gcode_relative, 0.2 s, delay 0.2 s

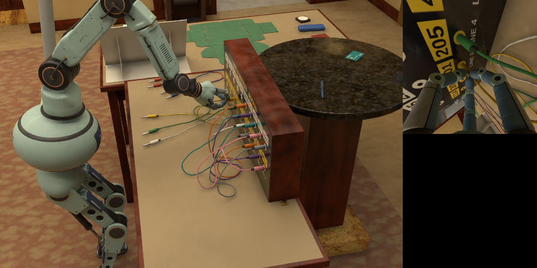R 572 -69 107, 75 33 -57, -66 44 -61, 7, tips 0 -15 147, 10 3 145, -7 4 145. Base. Camera 234 -1628 1085, 12 80 -58, 98 -18 -4

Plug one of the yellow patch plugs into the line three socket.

G91 G1 X0.7 Y-0.3 Z0.6 A0.0 B0.0 C0.0 S0.0
